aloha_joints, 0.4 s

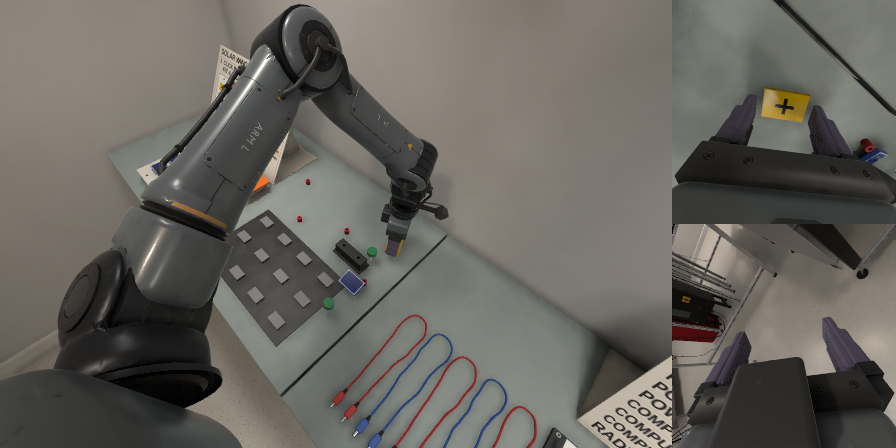R joints -55 56 -92 135 -72 -93 13, -416 -257 949, -78 -20 -59, 15 86 -49, 94. L joints -57 136 12 93 -36 21 -86, 481 461 805, 0 0 -100, -63 -78 0, 67. Torso joints 335. Base. Head 72 52. Camera 184 72 1462, 20 59 -78, 95 -32 0
[-0.989, 2.380, 0.216, 1.629, -0.629, 0.363, -1.497, 0.71, -0.955, 0.977, -1.606, 2.362, -1.259, -1.628, 0.220, 1.00, 0.335, 0.000, 0.000, 0.000, 1.248, 0.902]

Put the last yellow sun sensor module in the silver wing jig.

[-1.019, 2.382, 0.222, 1.618, -0.612, 0.351, -1.493, 0.56, -0.955, 0.977, -1.606, 2.362, -1.259, -1.627, 0.220, 1.00, 0.335, 0.000, 0.000, 0.000, 1.247, 0.902]
